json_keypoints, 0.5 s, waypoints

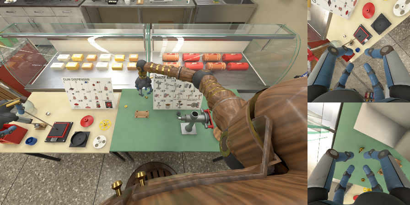R 766 -169 90, 1 1 -100, -76 65 0, 48, tips 0 -34 179, 34 0 179, 0 34 179, -34 0 179. L 564 519 384, 37 21 -91, -35 -87 -34, 56, tips 0 38 179, 38 0 179, 0 -38 179, -37 0 179. Base. Camera 105 -22 901, 53 -19 -83, -34 -94 0
{"right": {"points": [765.2, -170.2, 209.8, 791.8, -191.4, 89.8, 740.1, -147.2, 89.8], "thumb": [0.0, -33.9, 178.6], "index": [33.6, 0.2, 178.6], "middle": [-0.1, 33.7, 178.9], "ring": [-33.7, 0.1, 179.0]}, "left": {"points": [520.6, 493.7, 492.8, 551.3, 485.7, 371.0, 577.6, 551.9, 396.9], "thumb": [0.0, 37.8, 178.6], "index": [37.5, 0.0, 179.0], "middle": [0.0, -37.6, 179.0], "ring": [-37.5, 0.0, 179.0]}, "base": [0.0, 0.0, 0.000]}

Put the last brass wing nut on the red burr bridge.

{"right": {"points": [760.8, -177.8, 185.4, 786.9, -199.2, 65.3, 734.2, -155.8, 65.6], "thumb": [0.0, -34.0, 178.6], "index": [33.7, 0.2, 178.5], "middle": [-0.1, 34.1, 179.0], "ring": [-33.8, 0.1, 178.9]}, "left": {"points": [520.4, 493.6, 492.7, 551.3, 485.6, 370.9, 577.6, 552.0, 397.0], "thumb": [0.0, 37.7, 178.6], "index": [37.9, 0.0, 179.1], "middle": [0.0, -37.9, 179.1], "ring": [-37.9, 0.0, 179.1]}}
